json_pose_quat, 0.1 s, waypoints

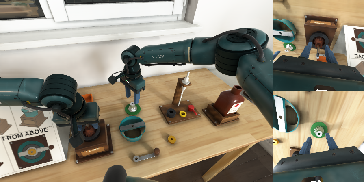R 540 -52 83, 0 1 -100, 83 56 1, 48. L 388 121 117, 25 0 -97, 0 100 0, 45. Base. Head -8 41. Camera 113 -11 499, 75 -10 -66, -14 -99 0
{"right": {"position": [0.540, -0.052, 0.083], "rotation": [0.003, -0.468, -0.884, -0.005], "gripper": 0.048}, "left": {"position": [0.388, 0.121, 0.117], "rotation": [0.126, 0.001, 0.992, 0.002], "gripper": 0.045}, "base": [0.000, 0.000, 0.000], "head": [-0.137, 0.715]}

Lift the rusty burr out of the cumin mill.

{"right": {"position": [0.540, -0.051, 0.084], "rotation": [0.002, -0.467, -0.884, -0.006]}, "left": {"position": [0.389, 0.122, 0.105], "rotation": [0.123, 0.001, 0.992, -0.001], "gripper": 0.038}}
